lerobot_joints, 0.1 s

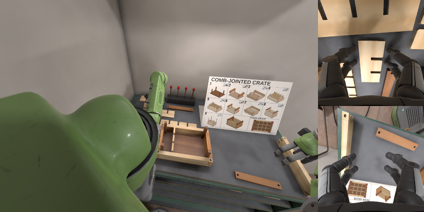R joints -15 48 44 19 123 144 -14, 652 -42 135, 0 0 -100, -89 46 0, 69, tips 18 -42 146, 18 42 146, -18 42 147, -18 -42 147. L joints 48 6 65 41 121 146 -61, 408 559 27, 0 0 -100, 70 72 0, 71, tips 18 44 147, 18 -44 146, -18 -44 147, -18 43 147. Torso joints 679. Base. Head 56 44. Camera 80 70 649, 40 60 -70, 83 -56 0
{"right_j1.pos": -15.2, "right_j2.pos": 48.1, "right_j3.pos": 44.0, "right_j4.pos": 18.6, "right_j5.pos": 123.3, "right_j6.pos": 143.6, "right_j7.pos": -14.2, "right_grip.pos": 54, "right_thumb_x.pos": 18.3, "right_thumb_y.pos": -42.3, "right_thumb_z.pos": 146.3, "right_index_x.pos": 18.4, "right_index_y.pos": 42.3, "right_index_z.pos": 146.4, "right_middle_x.pos": -18.4, "right_middle_y.pos": 42.3, "right_middle_z.pos": 146.5, "right_ring_x.pos": -18.4, "right_ring_y.pos": -42.5, "right_ring_z.pos": 146.7, "left_j1.pos": 48.1, "left_j2.pos": 6.0, "left_j3.pos": 65.5, "left_j4.pos": 40.7, "left_j5.pos": 121.4, "left_j6.pos": 146.4, "left_j7.pos": -61.0, "left_grip.pos": 57, "left_thumb_x.pos": 18.5, "left_thumb_y.pos": 43.6, "left_thumb_z.pos": 146.8, "left_index_x.pos": 18.4, "left_index_y.pos": -43.7, "left_index_z.pos": 146.5, "left_middle_x.pos": -18.4, "left_middle_y.pos": -43.6, "left_middle_z.pos": 146.6, "left_ring_x.pos": -18.4, "left_ring_y.pos": 43.3, "left_ring_z.pos": 146.7, "t1.pos": 678.7, "forward.pos": 0.0, "left.pos": 0.0, "turn_left.pos": 0.0, "pan.pos": 56.2, "tilt.pos": 43.9}

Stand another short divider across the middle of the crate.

{"right_j1.pos": -15.2, "right_j2.pos": 48.2, "right_j3.pos": 43.8, "right_j4.pos": 18.6, "right_j5.pos": 123.4, "right_j6.pos": 143.6, "right_j7.pos": -14.2, "right_grip.pos": 54, "right_thumb_x.pos": 18.3, "right_thumb_y.pos": -42.4, "right_thumb_z.pos": 146.3, "right_index_x.pos": 18.4, "right_index_y.pos": 42.2, "right_index_z.pos": 146.5, "right_middle_x.pos": -18.4, "right_middle_y.pos": 42.2, "right_middle_z.pos": 146.6, "right_ring_x.pos": -18.4, "right_ring_y.pos": -42.6, "right_ring_z.pos": 146.8, "left_j1.pos": 48.0, "left_j2.pos": 6.1, "left_j3.pos": 65.3, "left_j4.pos": 40.7, "left_j5.pos": 121.4, "left_j6.pos": 146.3, "left_j7.pos": -60.9, "left_grip.pos": 51, "left_thumb_x.pos": 18.5, "left_thumb_y.pos": 38.6, "left_thumb_z.pos": 146.8, "left_index_x.pos": 18.4, "left_index_y.pos": -38.7, "left_index_z.pos": 146.5, "left_middle_x.pos": -18.4, "left_middle_y.pos": -38.6, "left_middle_z.pos": 146.6, "left_ring_x.pos": -18.4, "left_ring_y.pos": 38.4, "left_ring_z.pos": 146.7, "t1.pos": 678.6, "forward.pos": 0.1, "left.pos": 0.0, "turn_left.pos": 0.0, "pan.pos": 56.2, "tilt.pos": 43.9}
